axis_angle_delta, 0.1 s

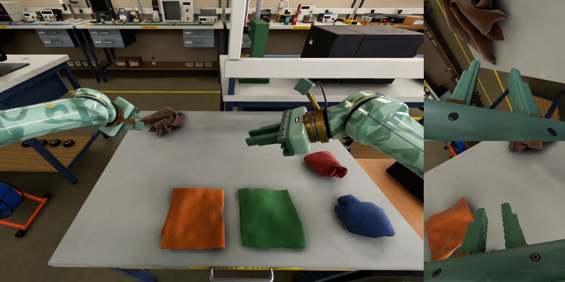R 498 -103 999, 34 77 -53, 91 -41 0, 20. L 670 283 920, 71 0 -70, -58 56 -59, 38. Base. Head 0 43. Camera 197 0 1269, 73 0 -68, 0 -100 0

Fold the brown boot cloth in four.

right position: 0.0 0.0 0.0
left position: 0.7 -0.6 -0.6; rotation: 0.71 0.00 -0.71 7.8
base: 0.0 0.0 0.0
